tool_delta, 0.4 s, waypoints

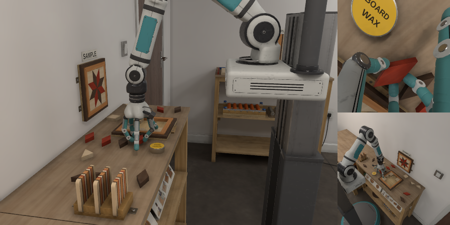R -118 435 1060, 0 100 0, -96 0 28, 34, tips 0 -25 146, 103 -34 137, 14 20 146, -15 20 146, -108 -35 133. Base. Camera 465, 0 30 95, 100 0 0

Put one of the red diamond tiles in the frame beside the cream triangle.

R454516462500501511486t500504498i499500500m498496498r502497499l507502506 B500500500
